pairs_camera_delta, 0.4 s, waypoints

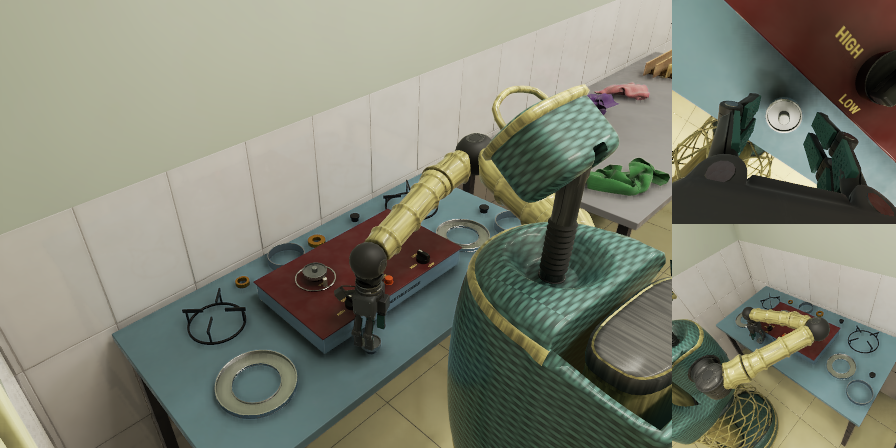R 87 277 1405, 5 83 56, 43 -52 74, 68. Base. Camera 1080, -6 -83 -56

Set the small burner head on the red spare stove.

position x=+3 y=+25 z=+16 rotation rx=+0.1 ry=+0.0 rz=-0.1 | base forward=+0 left=+0 turn_left=+0.0
